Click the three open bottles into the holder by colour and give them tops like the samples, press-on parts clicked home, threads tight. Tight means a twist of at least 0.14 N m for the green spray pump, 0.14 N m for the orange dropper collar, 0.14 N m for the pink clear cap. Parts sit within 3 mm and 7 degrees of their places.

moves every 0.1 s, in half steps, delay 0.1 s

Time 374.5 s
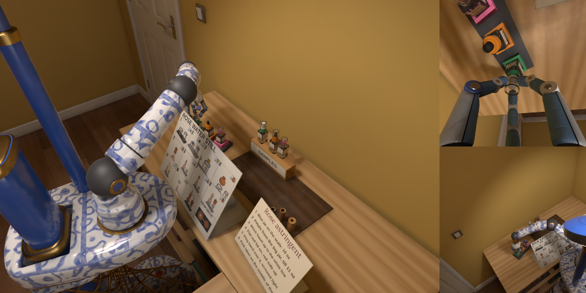C542 R462713540504599512402502517020t500482646i515509646m483510646e465626455

hold
hold
Rt500511495i486491492m514492493
Rt500504499i495497498m505497498
Rt500499500i501500500m499500500
Rt500499500i501501500m499501500
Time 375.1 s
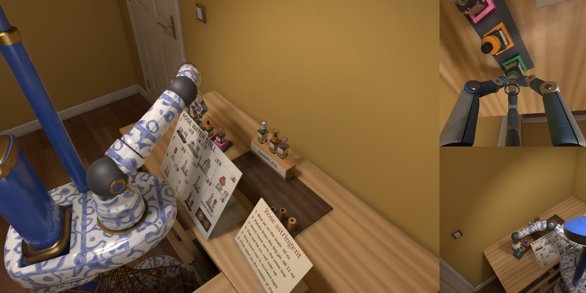C542 R462713540504599512402502517022t500481646i515509647m482510646e465626455

Rt500498500i501501500m499501500
Rt500498500i502501500m499501500
Rt500494500i506503500m495503500
Ri506503500
Rm497502500
Rm499500500
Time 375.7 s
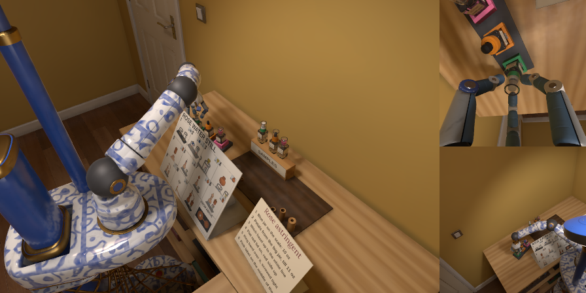C542 R462714540504599512402502517036t500474647i522513647m477514646e465626455

hold
hold
R500496500498500500500
R500486502492500502500
R500476504486500504500
R502472504484500506500
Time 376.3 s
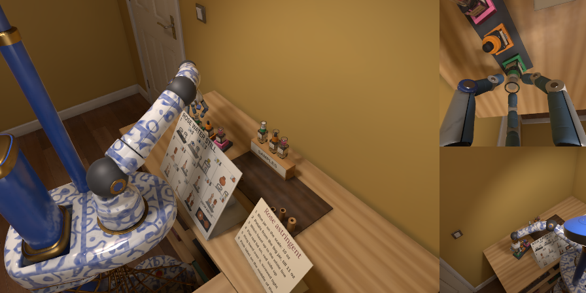C542 R462711540503600507402501517037t500474647i523513647m477513646e463627457

R500474502486500506500
R500482500
R500492500496500500500
hold
hold
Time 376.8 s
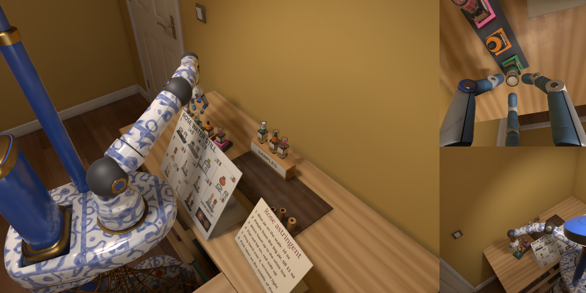C542 R462707540500600500401500517037t500474647i523513647m477513646e460630460

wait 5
Rt500505500i495497500m504498500
hold
Rt500505500m504498500
Rt500505500i495497500m504498500
Rt500505500i495497500m504498500
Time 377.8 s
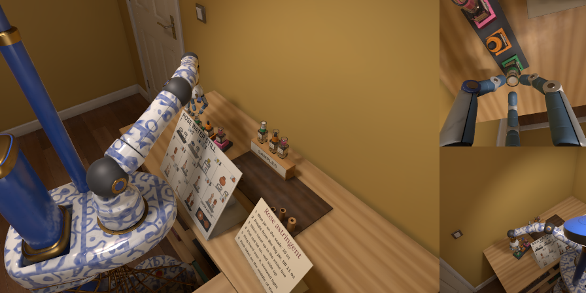C542 R462707540500600500401500517027t500479647i518510647m480511646e460630460

Rt500505500i495497500m504498500
Rt500505500i495497500m504498500
Rt500505500i495497500m504498500
Rt500505500i495497500m504498500
Rt500505500i495497499m504497500
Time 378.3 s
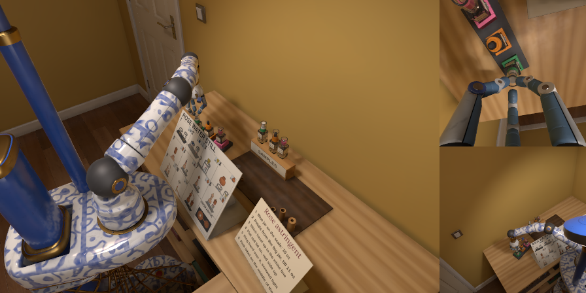C542 R462707540500600500401500517012t500487647i511506647m486508647e460630460

Rt500505500i495497499m504497500
Rt500505500i495497500m504497500
Rt500505500i496498500m505498500
Rm505498500
R500504498i497498499m505497500
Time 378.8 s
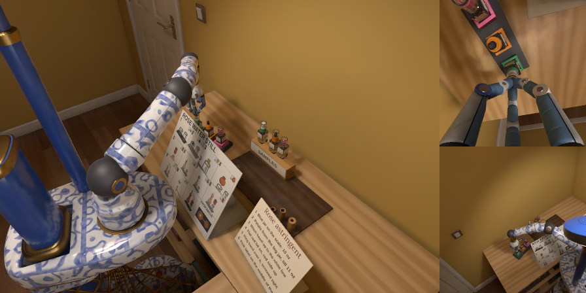C542 R462707540500600500401500517001t500493648i506504648m491505647e460630460

R500512498i496497498m503498499
R500516500t500506497i493495496m505497496
R500520500
R500526500t500510495i489493493m510494494
R500534500t500513493i485490490m515491491
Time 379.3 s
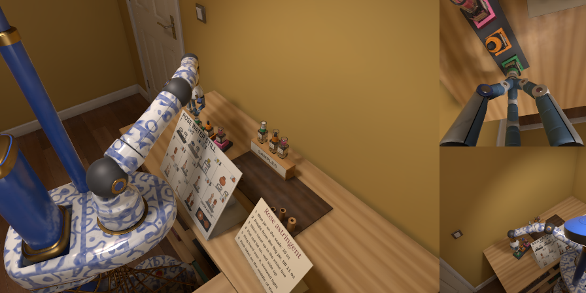C542 R462708540500600500402500517000t500494647i505504647m492504647e460630460

R500534500
R500534500
R500528500
R500520500
R500510500
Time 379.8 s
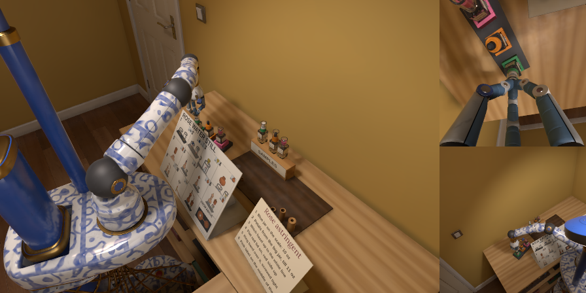C542 R462709540500600500402500517000t500495647i505505646m493504646e460631460

R500500500
R500496498
Ri485489490
R498496500
Rm514492491
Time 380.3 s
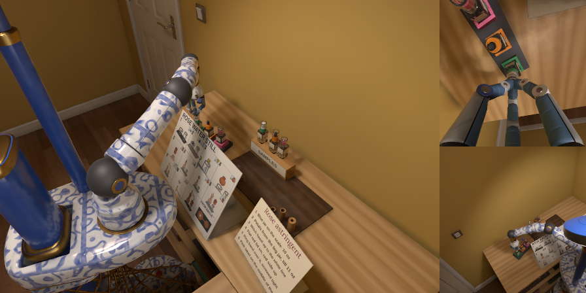C542 R462708540500600500401500517000t500495647i505504647m493504647e460630460

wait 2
Ri485490490
Rt500505496i492494494m507496494
Rt500491499i506503498m495503498
Rt500481500i516508500m486508500
Rt500482500i516509500m486509501
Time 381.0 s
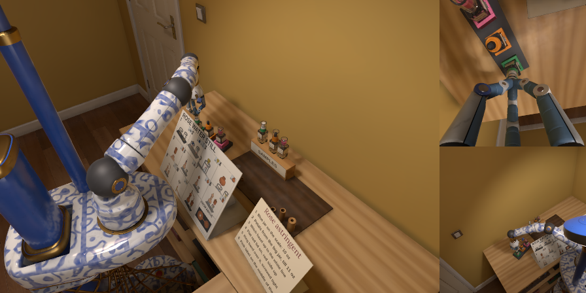C542 R462708540500600500401500517008t500487646i509506645m489506645e460630460

hold
hold
hold
R500502500i501500500
R500512500t500501500e508512496
